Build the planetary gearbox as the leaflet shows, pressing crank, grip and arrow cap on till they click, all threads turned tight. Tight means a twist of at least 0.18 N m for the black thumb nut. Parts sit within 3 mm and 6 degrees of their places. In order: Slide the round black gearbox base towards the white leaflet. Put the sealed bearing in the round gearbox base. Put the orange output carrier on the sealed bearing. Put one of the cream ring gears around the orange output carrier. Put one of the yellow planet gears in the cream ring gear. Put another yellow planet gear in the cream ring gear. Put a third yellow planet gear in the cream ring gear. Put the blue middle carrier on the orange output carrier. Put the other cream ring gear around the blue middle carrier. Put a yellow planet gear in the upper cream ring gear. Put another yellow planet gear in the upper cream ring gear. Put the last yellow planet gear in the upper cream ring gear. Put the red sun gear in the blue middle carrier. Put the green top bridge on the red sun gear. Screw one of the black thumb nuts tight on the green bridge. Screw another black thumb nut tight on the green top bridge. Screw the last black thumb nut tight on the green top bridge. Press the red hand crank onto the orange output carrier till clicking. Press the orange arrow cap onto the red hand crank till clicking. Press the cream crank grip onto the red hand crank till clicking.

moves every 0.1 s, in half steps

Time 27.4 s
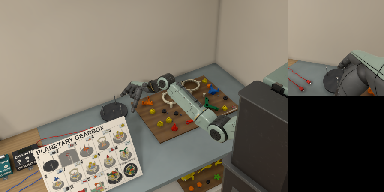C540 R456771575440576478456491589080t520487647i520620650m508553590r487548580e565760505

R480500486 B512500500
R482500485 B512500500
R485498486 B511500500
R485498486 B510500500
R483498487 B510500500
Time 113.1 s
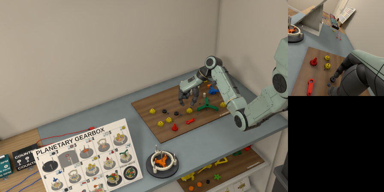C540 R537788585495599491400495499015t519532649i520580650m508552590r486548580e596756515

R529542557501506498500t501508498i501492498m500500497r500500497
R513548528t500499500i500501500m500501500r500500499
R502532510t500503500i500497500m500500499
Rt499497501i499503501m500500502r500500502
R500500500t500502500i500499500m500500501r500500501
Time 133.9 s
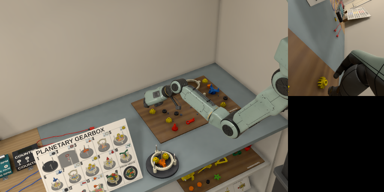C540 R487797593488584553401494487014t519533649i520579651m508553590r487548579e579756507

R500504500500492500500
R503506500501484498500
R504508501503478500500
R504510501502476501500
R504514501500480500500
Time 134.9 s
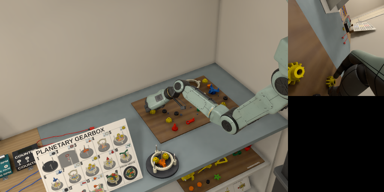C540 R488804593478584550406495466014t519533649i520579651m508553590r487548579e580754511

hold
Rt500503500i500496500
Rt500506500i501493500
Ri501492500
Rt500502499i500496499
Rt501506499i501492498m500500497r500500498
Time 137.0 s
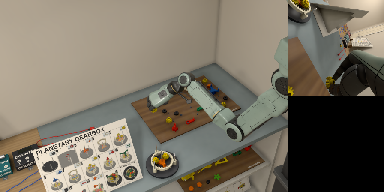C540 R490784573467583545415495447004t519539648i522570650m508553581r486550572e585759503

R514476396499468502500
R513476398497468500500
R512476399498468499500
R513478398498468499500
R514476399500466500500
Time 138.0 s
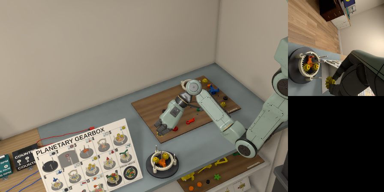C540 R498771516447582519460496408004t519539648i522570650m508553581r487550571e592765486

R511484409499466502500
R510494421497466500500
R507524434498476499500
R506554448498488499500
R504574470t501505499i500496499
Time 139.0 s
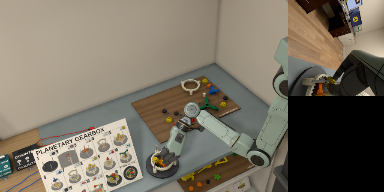C540 R500792493444582506483495402004t520539648i521570650m508553581r487550571e602768475

Ri501496499
Rt500504499r500500501
Rm500500501
R500502500497500500500
R500504500
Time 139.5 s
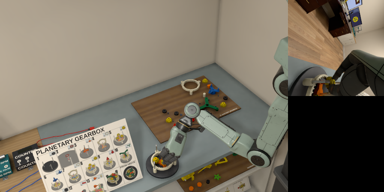C540 R500793493444582505483494402004t519539648i522570650m508553581r487550572e602768475

R502504501
R502504501
R500508500
R500510500
R500510500
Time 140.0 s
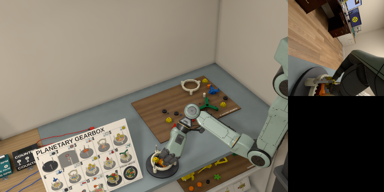C540 R501794493444582505483494402004t519539648i522570650m508553581r487550572e602768475

R499510502
R499510502
R499510502
R502510501
R502508501
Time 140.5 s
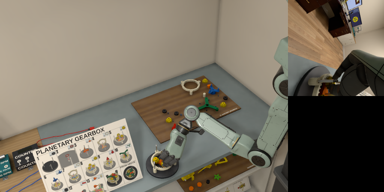C540 R500797494444582505483494402004t519539648i522570650m508553581r487550572e603768475

R500502500
hold
hold
Rt501503500i500497499r500500501
Rt500501500i500499500r500500501
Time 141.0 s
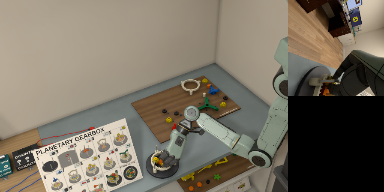C540 R500798494444582505483494402004t519539649i522570650m508553581r487550572e603768475

Rt500500499i500501500r500500499
Rt500499500r500500499
Rt500499500i500501500
Rt500499500i500501500
Rt500497500i500503500
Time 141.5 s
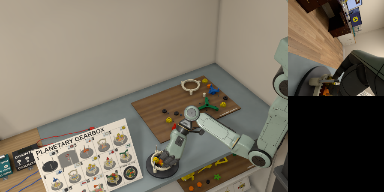C540 R500798494444582505483494402006t519537649i522572651m508553582r487550572e603768475

Rt500496500i499505500m500500501r500500501
Rt500497500i499506500m500500503r500499504
Rt500499500i499504500r500499505
Rt500501500m500500503r500499505
Rm500500503
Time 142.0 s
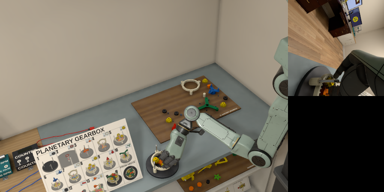C540 R500798494444582505483494402013t519534648i521578650m508553585r487549577e603768475

Rr500500502
Rm500500503
R502496501r500500501
R505472509m500500502
R512448520498502499500t500499500
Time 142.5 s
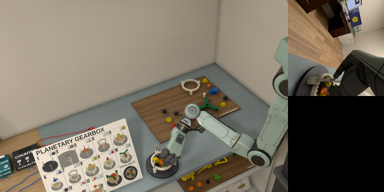C540 R501793495443582505483494402012t519535648i521578651m508553589r487549579e602768475

R529452547492516494500t500495500i499504499
R545470575488532490500t500492500i499507499
R556486593486538489500t500490500i499510500
R561498603486538486500t500489500i499511500
R562504606486538486500t500489500i499511500
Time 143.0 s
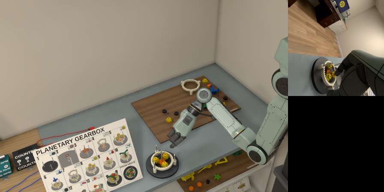C540 R515788518454588510454485413031t519522649i519591650m508553589r487549579e603768479

R561504606487538487500t501490500i500510500
R561502606488540486500t500493500
R563502604487540484500
R563502607488538486500t500499500
R562504608488538486500
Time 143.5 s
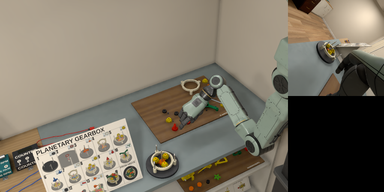C540 R533788548469594512424483437043t519513649i520599650m508553589r487549579e603767488

R561502606488538486500
R563502607487538487500
R563502607486538486500
R562502608487538484500
R562504608488538486500
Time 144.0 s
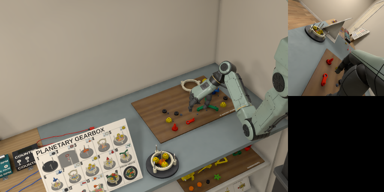C540 R550789577484599507405487470043t520514649i520599650m508553589r487549579e604762505

R562504608488538486500
R563502607488540486500
R562502608488540486500
R563502610487538487500
R563502610487538487500
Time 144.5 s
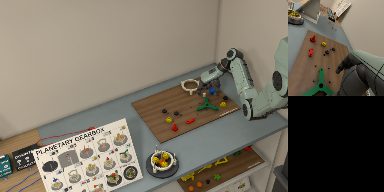C540 R568790606497600496400497507043t520514649i520599650m508553589r487549579e607751525

R560504604487544484500
R555504598487548482500
R547510582492532488500
R538516561499512494500
R521514535
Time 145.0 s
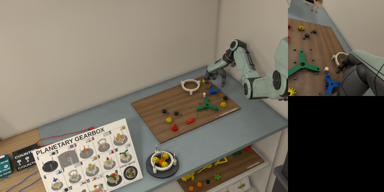C540 R581792628504599487406509533043t519514649i520599650m508553589r487549579e611736544

R507506513
R500502500
hold
R498502499500500500500
R499514502
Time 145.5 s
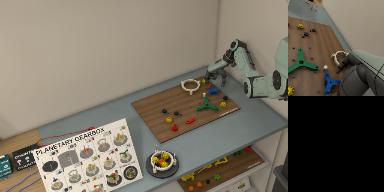C540 R582793628505599487406509533043t519514649i520599650m508553589r487549579e611735544

R500528500
R498534499
R498534499
R498530499
R500528500
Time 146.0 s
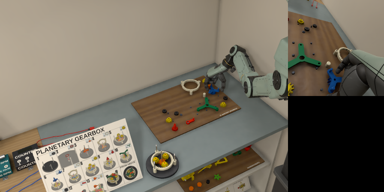C540 R581802628505599487406509533043t519514649i520599650m508553589r487549579e611735545

R500518500
hold
hold
Rt500502500i500499500
Rt500505500i500495500
Rt500505500
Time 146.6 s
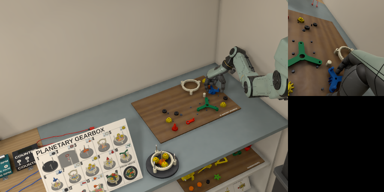C540 R581803628505599487406509533039t519517649i520596650m508553589r487549579e611735545

Rt500505500i500495500
Rt500504500i500495500
Rt500504500i500495500
Rt500499500i500499500
Rt500503500i500497500m500500499r500500499
Rt501507499i501493499m500500496r500500496
hold
Rt501509499i501492499m500500496r500500496
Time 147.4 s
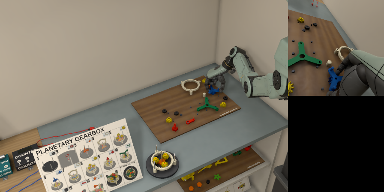C540 R581803628505599487406509533032t520521649i520590650m508553586r487549576e611735545

Rt500508499m500500496r500500497
Rm500500496r500500497
Rm500500496r500501497
hold
R500498500m500500497r500501497
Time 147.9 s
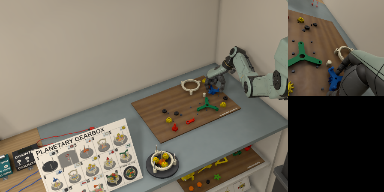C540 R581803628505599487406509533032t519521648i520590650m508553580r487550571e611735545

R500472500m500500497r500501497
R501442498
R496414492m500501498r500501498
R489400481
R475422464500504500500
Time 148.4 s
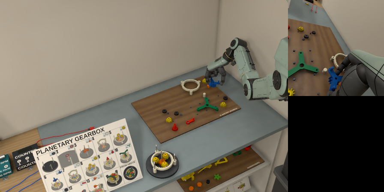C540 R580786626505599488406508533032t519521648i520590650m508554576r487551568e610737542

R466458447497510500500
R462476439497512500500
R454484430499514502500
R445494418499516502500
R438498404497518500500
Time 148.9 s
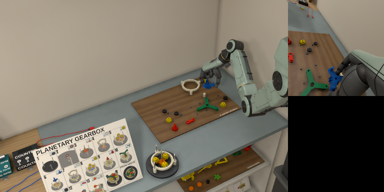C540 R569778608503599488411508545032t519521648i520590650m508554576r487551567e606751526

R435496399498518499500
R435496399498518499500
R436498400499520502500
R436498400499520502500
R436496400499518502500
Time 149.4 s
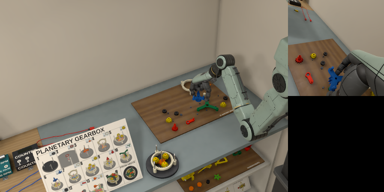C540 R551777580501599488421508561032t519521648i520590650m508554576r487551567e601762503

R435496402497518500500
R435496402497518500500
R436496400499518502500
R436496400499518502500
R438496402499518502500
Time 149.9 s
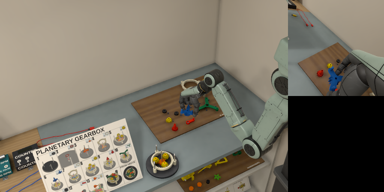C540 R533776552498599488433508574032t519521648i520590650m508554576r487551567e600767484

R440496406500516500500
R442496410500516500500
R443496414499516502500
R445496415499516502500
R443496414497516500500
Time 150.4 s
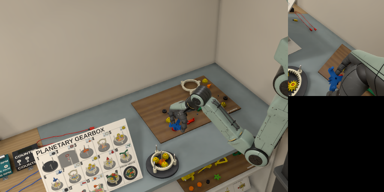C540 R517775527496599489447507584032t519521648i520590650m508554576r487551567e599768476

R443496414497516500500
R443496414499518502500
R445498412499522502500
R452504423499518502500
R461514440
